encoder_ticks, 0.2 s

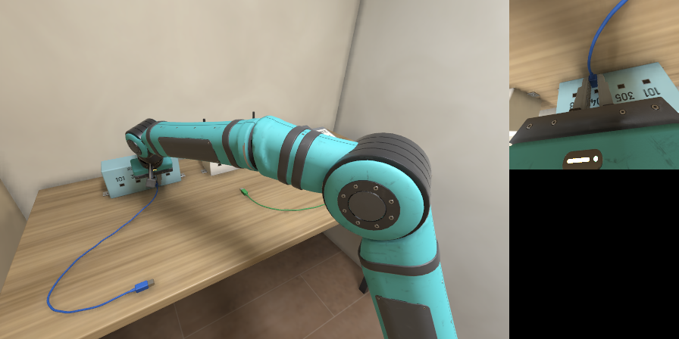R joints -6 21 81 -14 53 32, 961 54 53, 44 -15 -89, 33 94 0, 14. Camera 280 341 498, 55 -66 -51, -76 -65 2
1977,2291,2968,1885,2654,2411,14

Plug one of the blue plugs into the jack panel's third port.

1979,2296,2959,1886,2657,2407,0
